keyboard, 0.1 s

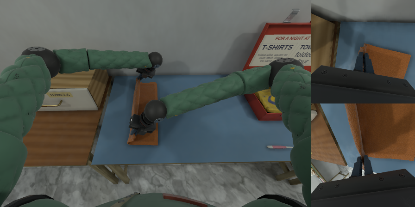R -106 603 311, -51 86 0, 86 51 0, 8. L -108 603 724, -50 83 25, 86 51 0, 4. Base. Head 0 50. Camera 682, 0 77 64, 100 0 0

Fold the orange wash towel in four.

R> d9 f3 j2 x2 L> d9 f3 j2 x4
